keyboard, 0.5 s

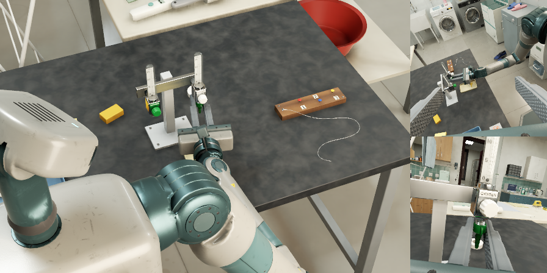R -29 1190 1280, -12 0 99, 99 -1 12, 18. L -475 744 915, 84 51 17, 13 11 -99, 128. Camera 1329, -1 72 70, 100 1 0

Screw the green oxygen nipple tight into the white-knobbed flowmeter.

R> a14 f1 s8 q40 x17 L> w1
